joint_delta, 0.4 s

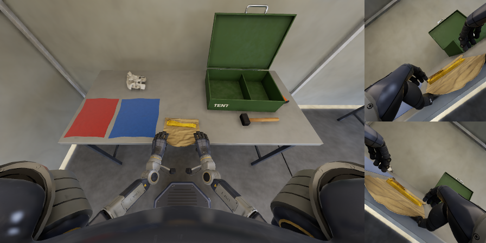R joints -36 -23 2 82 -133 -34 141, 416 -85 36, 73 13 -68, 67 11 74, 46, tips 15 18 124, 21 78 125, 4 79 125, -12 75 121, -27 77 109. L joints -45 -25 8 83 -129 -35 141, 415 98 36, 72 -14 -68, -67 12 -73, 44, tips 15 -19 124, 21 -77 125, 4 -79 125, -12 -75 122, -28 -77 109. Torso joints 657. Base. Head 0 57. Camera 101 0 725, 54 0 -84, 0 -100 0

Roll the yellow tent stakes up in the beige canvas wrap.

R511502497504514520482495t500504500i500496500m500497500r500496500l500496500 L510502497504513518483494t500497500i500505500m500505500r500503500l500503500 E501500
